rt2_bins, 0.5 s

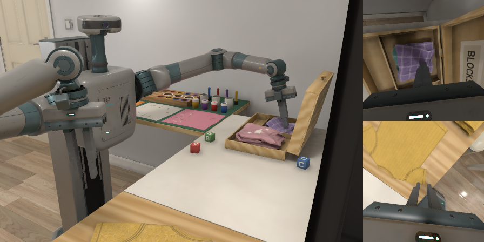R 434 -444 182, 8 0 -100, -86 -50 -7, 24. L 672 517 46, 27 0 -96, 96 1 27, 0. Base. Camera 980 -897 549, -49 80 -33, 85 52 -1

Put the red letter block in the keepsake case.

0 128 128 128 128 128 128 207 104 102 136 128 128 128 255 128 128 128
